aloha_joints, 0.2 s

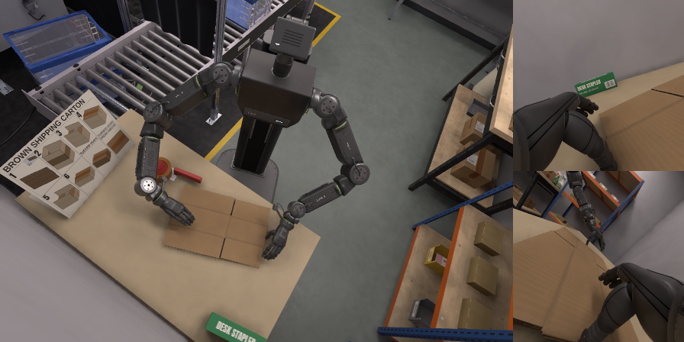R joints 40 48 -52 70 122 -58 -86, 537 -224 810, 10 35 -93, 24 90 37, 81, tips 10 -18 100, 18 89 104, 3 89 105, -10 90 102, -23 87 86. L joints 42 48 -75 98 -13 -30 106, 571 140 809, 37 -42 -83, -92 -4 -39, 81, tips 8 6 102, 17 -88 105, 3 -90 105, -11 -90 102, -24 -88 86. Torso joints 716. Base. Camera 899 -39 1972, -50 5 -87, -21 96 18
[0.733, 0.844, -1.312, 1.717, -0.225, -0.521, 1.856, 1.00, 0.008, 0.006, 0.102, 0.017, -0.088, 0.105, 0.003, -0.090, 0.105, -0.011, -0.090, 0.102, -0.024, -0.088, 0.086, 0.698, 0.833, -0.899, 1.229, 2.124, -1.013, -1.494, 1.00, 0.010, -0.018, 0.100, 0.018, 0.089, 0.104, 0.003, 0.089, 0.105, -0.010, 0.090, 0.102, -0.023, 0.087, 0.086, 0.716, 0.000, 0.000, 0.000]

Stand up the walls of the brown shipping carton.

[0.722, 0.834, -1.303, 1.710, -0.243, -0.522, 1.866, 0.99, 0.010, 0.006, 0.102, 0.017, -0.089, 0.104, 0.003, -0.089, 0.105, -0.011, -0.090, 0.102, -0.024, -0.088, 0.086, 0.697, 0.826, -0.901, 1.235, 2.123, -1.004, -1.487, 0.98, 0.014, -0.006, 0.104, 0.018, 0.089, 0.104, 0.003, 0.090, 0.105, -0.010, 0.090, 0.102, -0.024, 0.088, 0.086, 0.715, 0.000, 0.000, 0.000]
